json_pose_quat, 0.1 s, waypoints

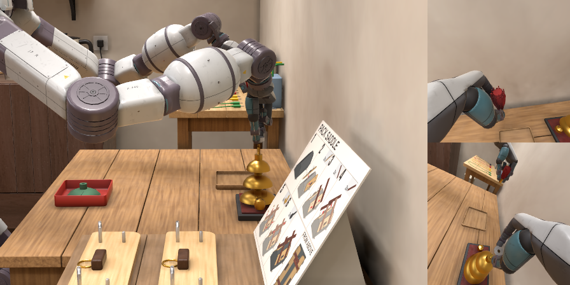R 831 -189 217, 0 0 -100, 47 88 0, 12, tips 22 36 153, 23 81 155, 9 56 78. L 859 142 305, 5 -40 -91, -100 -9 -1, 0, tips 22 -44 152, 24 -74 154, 9 -56 78. Base. Camera 492 -1942 590, 12 97 -22, 99 -12 0
{"right": {"position": [0.831, -0.189, 0.217], "rotation": [0.002, -0.245, -0.970, 0.001], "gripper": 0.012, "thumb": [0.022, 0.036, 0.153], "index": [0.023, 0.081, 0.155], "middle": [0.009, 0.056, 0.078]}, "left": {"position": [0.859, 0.142, 0.305], "rotation": [0.136, 0.721, -0.662, 0.156], "gripper": 0.000, "thumb": [0.022, -0.044, 0.152], "index": [0.024, -0.074, 0.154], "middle": [0.009, -0.056, 0.078]}, "base": [0.000, 0.000, 0.000]}

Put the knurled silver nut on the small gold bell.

{"right": {"position": [0.830, -0.190, 0.211], "rotation": [0.001, -0.245, -0.969, 0.001], "gripper": 0.000, "thumb": [0.023, 0.048, 0.150], "index": [0.025, 0.069, 0.152]}, "left": {"position": [0.859, 0.143, 0.305], "rotation": [0.137, 0.719, -0.663, 0.156], "thumb": [0.025, -0.064, 0.145], "index": [0.027, -0.055, 0.147]}, "base": [0.000, 0.000, 0.001]}
